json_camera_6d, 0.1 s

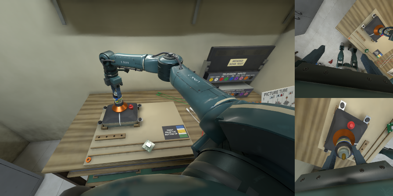R -187 -28 602, 1 78 63, 69 45 -57, 47. L -416 -110 167, 0 78 63, 82 -36 44, 110. Base. Head -34 39. Camera 583, 0 -78 -62
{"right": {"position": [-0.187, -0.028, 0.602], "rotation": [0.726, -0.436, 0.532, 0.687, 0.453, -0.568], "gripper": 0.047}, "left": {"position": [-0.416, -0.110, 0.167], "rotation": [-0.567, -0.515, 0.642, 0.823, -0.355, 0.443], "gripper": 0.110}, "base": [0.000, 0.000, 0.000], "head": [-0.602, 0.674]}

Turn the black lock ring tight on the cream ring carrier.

{"right": {"position": [-0.188, -0.015, 0.615], "rotation": [0.732, -0.432, 0.527, 0.681, 0.457, -0.572], "gripper": 0.038}, "left": {"position": [-0.418, -0.111, 0.170], "rotation": [-0.567, -0.512, 0.645, 0.823, -0.355, 0.443], "gripper": 0.110}, "base": [0.000, 0.000, 0.000], "head": [-0.601, 0.674]}
